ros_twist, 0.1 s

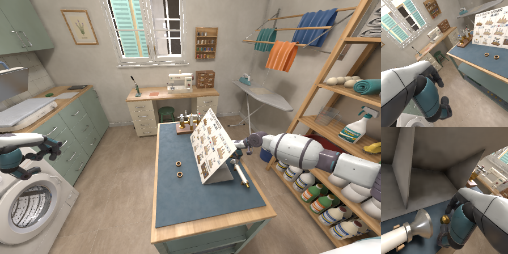R 666 -408 9, 1 0 -100, 81 58 1, 19, tips 24 30 133, 25 85 135, 9 54 93. L 483 421 344, -1 0 -100, -95 30 1, 17, tips 24 -32 133, 25 -85 135, 8 -54 93. Base. Camera 123 -16 707, 79 -15 -59, -18 -98 0

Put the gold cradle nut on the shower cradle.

right_twist: {linear: {x: 0.005, y: 0.001, z: 0.006}, angular: {x: 0.00, y: 0.00, z: 0.00}}
right_gripper: {position: 0.020}
right_thumb: {thumb_x: 0.000, thumb_y: 0.000, thumb_z: 0.000}
right_index: {index_x: 0.000, index_y: 0.000, index_z: 0.000}
right_middle: {middle_x: 0.000, middle_y: 0.000, middle_z: 0.000}
left_twist: {linear: {x: 0.000, y: 0.000, z: 0.000}, angular: {x: 0.00, y: 0.00, z: 0.00}}
left_gripper: {position: 0.017}
left_thumb: {thumb_x: 0.000, thumb_y: 0.000, thumb_z: 0.000}
left_index: {index_x: 0.000, index_y: 0.000, index_z: 0.000}
left_middle: {middle_x: 0.000, middle_y: 0.000, middle_z: 0.000}
cmd_vel: {linear: {x: 0.000, y: 0.000}, angular: {z: 0.00}}
